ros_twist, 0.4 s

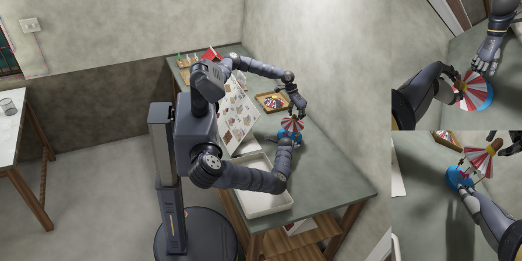R 508 228 4, 3 5 -100, 53 85 6, 29, tips 55 104 74, 27 144 97, 4 153 102, -18 145 97, -40 123 85. L 563 372 165, -1 0 -100, -64 77 1, 33, tips 15 -23 124, 24 -71 125, 6 -71 125, -10 -41 66, -22 -39 60. Base. Camera 64 -945 1273, -3 74 -68, 100 1 -3

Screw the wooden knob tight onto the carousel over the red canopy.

right_twist: {linear: {x: 0.000, y: 0.000, z: 0.000}, angular: {x: 0.00, y: 0.00, z: 0.00}}
right_gripper: {position: 0.014}
right_thumb: {thumb_x: 0.000, thumb_y: 0.000, thumb_z: 0.000}
right_index: {index_x: 0.000, index_y: 0.000, index_z: 0.000}
right_middle: {middle_x: 0.000, middle_y: 0.000, middle_z: 0.000}
right_ring: {ring_x: 0.000, ring_y: 0.000, ring_z: 0.000}
right_little: {little_x: 0.000, little_y: 0.000, little_z: 0.000}
left_twist: {linear: {x: -0.001, y: -0.002, z: 0.000}, angular: {x: 0.03, y: 0.01, z: 1.23}}
left_gripper: {position: 0.033}
left_thumb: {thumb_x: 0.000, thumb_y: 0.000, thumb_z: 0.000}
left_index: {index_x: 0.000, index_y: 0.000, index_z: 0.000}
left_middle: {middle_x: 0.000, middle_y: 0.000, middle_z: 0.000}
left_ring: {ring_x: 0.000, ring_y: 0.000, ring_z: 0.000}
left_little: {little_x: 0.000, little_y: 0.000, little_z: 0.000}
cmd_vel: {linear: {x: 0.000, y: 0.000}, angular: {z: 0.000}}
